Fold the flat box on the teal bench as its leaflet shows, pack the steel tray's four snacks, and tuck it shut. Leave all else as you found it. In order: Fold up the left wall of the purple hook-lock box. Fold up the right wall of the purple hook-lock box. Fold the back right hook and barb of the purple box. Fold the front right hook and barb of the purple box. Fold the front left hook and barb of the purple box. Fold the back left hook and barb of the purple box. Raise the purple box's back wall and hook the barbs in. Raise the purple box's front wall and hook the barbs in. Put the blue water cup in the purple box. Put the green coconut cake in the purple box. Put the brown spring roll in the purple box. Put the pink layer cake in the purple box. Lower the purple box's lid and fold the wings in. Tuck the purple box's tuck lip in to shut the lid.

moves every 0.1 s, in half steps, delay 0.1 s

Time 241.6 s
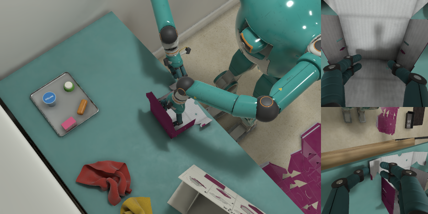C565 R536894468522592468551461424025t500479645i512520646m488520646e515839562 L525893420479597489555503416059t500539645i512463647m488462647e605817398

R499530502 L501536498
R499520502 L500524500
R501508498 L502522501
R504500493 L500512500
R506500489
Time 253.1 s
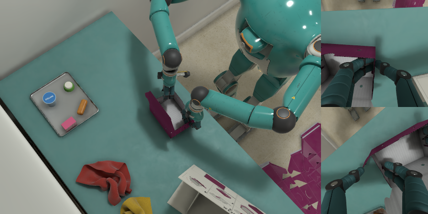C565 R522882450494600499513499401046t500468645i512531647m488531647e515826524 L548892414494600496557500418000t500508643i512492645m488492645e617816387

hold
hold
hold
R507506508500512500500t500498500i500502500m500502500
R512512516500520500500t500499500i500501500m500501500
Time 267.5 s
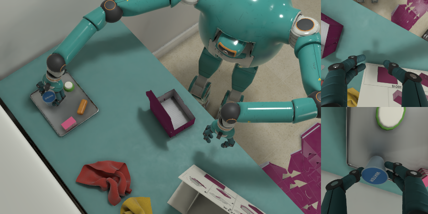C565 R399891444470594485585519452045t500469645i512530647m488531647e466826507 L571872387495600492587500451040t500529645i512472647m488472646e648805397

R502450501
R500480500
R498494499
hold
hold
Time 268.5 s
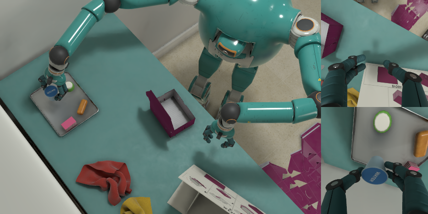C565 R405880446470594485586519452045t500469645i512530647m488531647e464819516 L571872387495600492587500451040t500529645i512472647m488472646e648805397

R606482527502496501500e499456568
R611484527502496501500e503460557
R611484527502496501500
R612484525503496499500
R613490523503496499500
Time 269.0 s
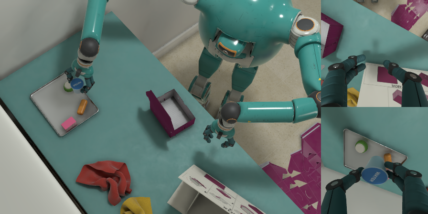C565 R432875452468594485587522455045t500469645i512530647m488531647e465809533 L571871387495600492587500451040t500529645i512472647m488472646e648804397

R612486521502496501500
R610486520502496501500
R611488518502496501500
R613492514502496501500
R614492508502496501500
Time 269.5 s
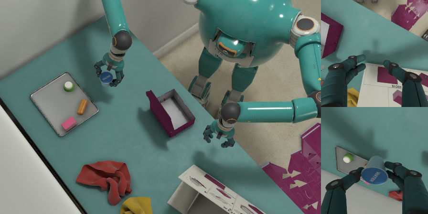C565 R462872457467593485588524459045t500469645i512530647m488531647e466805537 L571872387495600492587500451040t500529645i512472647m488472646e648805397

R612494504
R611496497502496501500e494522433
R610500490502496501500
R608502477502496501500
R604504461502496501500
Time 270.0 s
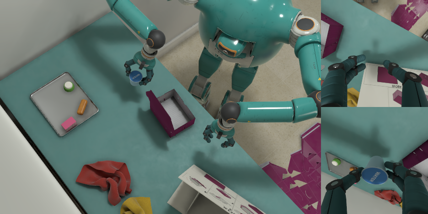C565 R493871456466593484589526462045t500469645i512530647m488531647e464810522 L571871387495600492587500451040t500529645i512472647m488472646e647805397

R594504442502496501500
R584502430502496501500e546512370
R571496420502496501500e550476388
R555492425e548468412
R531494456500498500500
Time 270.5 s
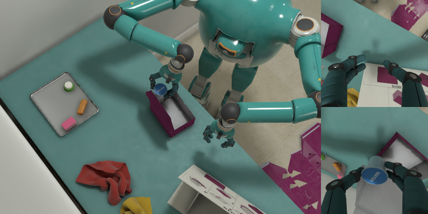C565 R517871440465592484590528465045t500469645i512530647m488531647e473816488 L571872387496600492587500451040t500529645i512472647m488472646e647805397

R510498485
R501498498
R501498498
R501500498
hold
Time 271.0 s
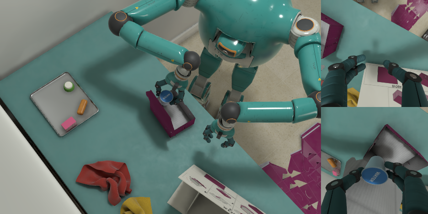C565 R521871434465592484590528466045t500469645i512530647m488531647e477814482 L571872387495600492587500451040t500529645i512472647m488472646e648805396

hold
R490516492
R485532482500498500500
R487544486
R496550495
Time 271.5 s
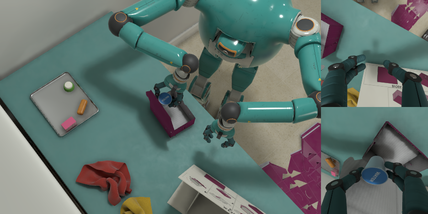C565 R519874432466592484590528467045t500469645i512530647m488531647e477816482 L571872387495600492587500451040t500529645i512472647m488472646e648805396

R500554500
R501552498
R500546500
R500538500
R500534500
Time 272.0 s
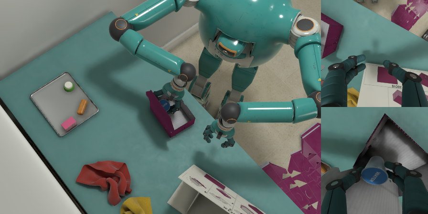C565 R518888431466592484590528467045t500469645i512530647m488531647e477824482 L571872387495600492587500451040t500529645i512472647m488472646e648805396

R500532500t500506499i500494499m500494499
R500520500t500502500i500498500m500498500
Rt500499500i500501500m500501500
Rt500498500i500502500m500502500
Rt500497500i500503500m500503500
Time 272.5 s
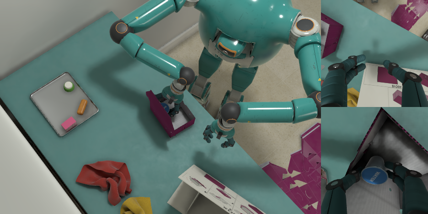C565 R518894431466592483590528467047t500468645i512531647m488532647e477827482 L571872387495600492587500451040t500529645i512472647m488472646e648805396

Rt500496500i500504500m500504500
Rt500494500i500506500m500506500
hold
Rm500503500
hold
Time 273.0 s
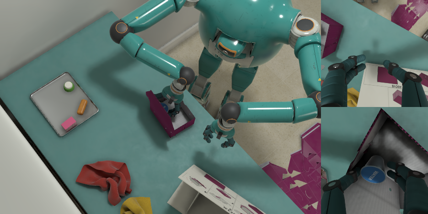C565 R518894431466592483590528467059t500462645i512537647m488538647e477827482 L571872387495600492587500451040t500529645i512472647m488472646e648805396

R500496500t500499500
R500472500
R502442501t500499500
R505418503e498448499
R504412509500502500500t500497500i500503500m500503500
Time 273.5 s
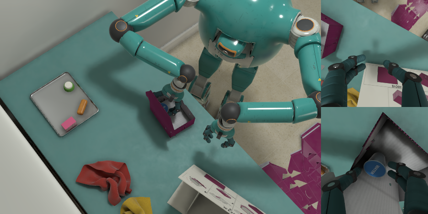C565 R518888431466592483590528467061t500460645i512538647m488539647e477824482 L571872387495600492587500451040t500529645i512472647m488472646e648805396

R493426530501508498500
R477454554502514496500t500497500i500504499m500503499
R453484570504518493500
R431508576503524490500m500501500
R417518573503526490500
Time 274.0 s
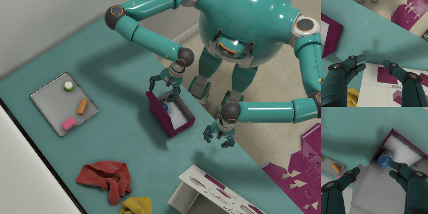C565 R514872442467594487588525459068t500457645i512542646m488542646e472814491 L571872387495600492587500451040t500529645i512472647m488472646e648805397

R411520565503526490500
R407518554501526489500
R400516545500528491500
R395514533500526491500
R391514524500526491500
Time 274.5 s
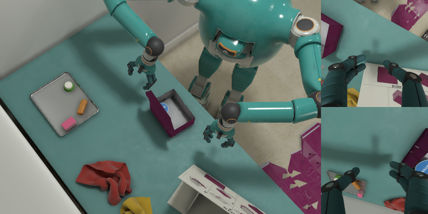C565 R490877459474596496577518439069t500457645i512543646m488542647e464809523 L571872387495600492587500451040t500529645i512472647m488472646e648805397

R388512513499526490500
R387510506499526490500e506482535
R385508501499528490500
R387508497496528491500
R387510497496526491500
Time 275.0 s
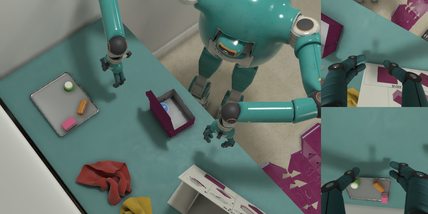C565 R460880463483599501561511421069t500457645i512543646m488542647e465805535 L571872387495600492587500451040t500529645i512472647m488472646e648805397

R388510496496526491500
R387512493496526491500
R387514495495526493500
R390516497495526493500
R400516500494526494500
